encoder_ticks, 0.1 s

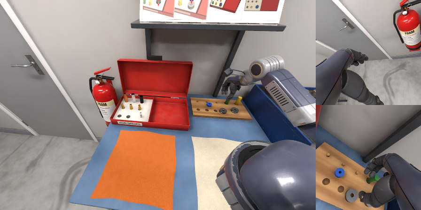R joints 96 84 -68 90 71 -77 21, 414 -572 973, 0 0 -100, 86 -51 0, 40, tips 14 19 124, 24 74 126, 7 75 125, -10 41 66, -21 39 60. L joints 50 98 -32 81 68 -115 20, 494 320 1178, 0 0 -100, -100 0 0, 96, tips 15 12 123, 21 -106 124, 4 -106 125, -13 -107 122, -28 -104 102. Torso joints 485. Base. Head -24 42. Camera 109 -35 1353, 68 -30 -67, -41 -91 0
3142,3009,1273,3067,2853,1170,2281,40,14,19,124,24,74,126,7,75,125,-10,41,66,-21,39,60,2617,3165,1683,2974,2824,736,2281,96,15,12,123,21,-106,124,4,-106,125,-13,-107,122,-28,-104,102,485,0,0,2048,1776,2527

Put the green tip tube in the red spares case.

3148,3003,1282,2989,2868,1190,2195,41,15,19,124,24,75,126,7,75,125,-10,41,66,-21,39,59,2617,3165,1683,2974,2824,737,2281,96,15,12,123,21,-106,124,4,-106,125,-13,-107,122,-28,-104,102,484,0,0,2048,1776,2527
